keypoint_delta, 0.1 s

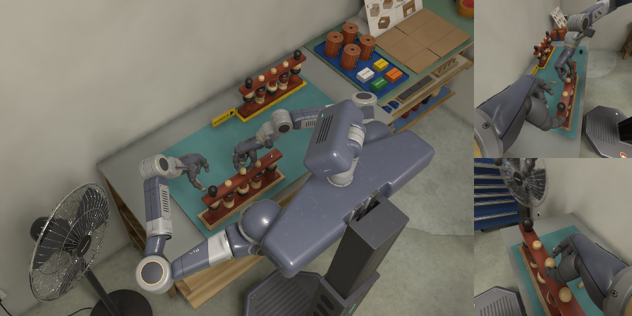R 33 1428 948, -8 91 -40, -98 0 20, 10, tips 15 29 124, 15 64 125, 6 45 63, -10 43 56, -22 41 51. L -102 1295 826, 39 91 -11, -28 1 -96, 35, tips 15 -13 124, 15 -82 125, 6 -43 74, -10 -40 66, -21 -39 60. Base. Camera 1650, 1 82 57, 100 -1 0

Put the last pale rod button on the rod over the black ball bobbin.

R501509500488499502509499498t501513497i502487496m500500500r500500500l500500500 L500500500499500496502500504t500501500i500500500m500500500r500500500l500500500
